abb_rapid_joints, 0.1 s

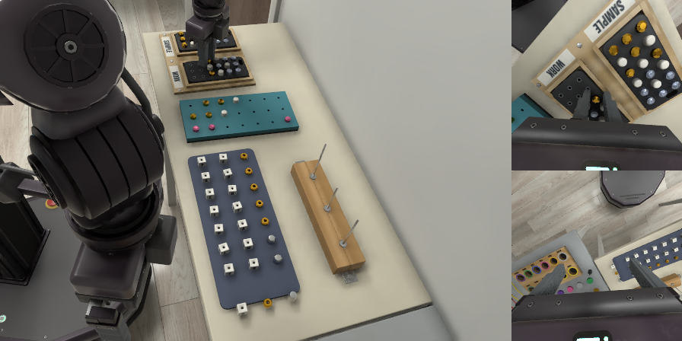R joints -20 126 25 119 -73 29 138, 406 -325 258, 0 0 -100, 0 100 0, 110. L joints 93 68 -117 113 -67 -8 109, 389 313 33, 0 0 -100, 40 92 0, 21. Torso joints 731. Base. Camera 496 -490 693, 4 60 -80, 99 8 12
T_ROB_R: MoveAbsJ [-19.8,125.7,24.9,119.4,-72.8,29.0,137.9], vmax, fine, tool0;
T_ROB_R: g_MoveTo 110.0;
T_ROB_L: MoveAbsJ [93.0,68.3,-116.9,113.2,-67.1,-8.3,109.4], vmax, fine, tool0;
T_ROB_L: g_MoveTo 21.4;
Set_torso [731.2];
Set_base [0.0,0.0,0.0];

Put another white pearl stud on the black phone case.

T_ROB_R: MoveAbsJ [-19.7,125.7,24.8,119.4,-72.8,29.0,137.9], vmax, fine, tool0;
T_ROB_L: MoveAbsJ [94.2,69.2,-116.0,114.5,-69.0,-7.6,110.0], vmax, fine, tool0;
Set_base [0.0,-0.1,0.0];
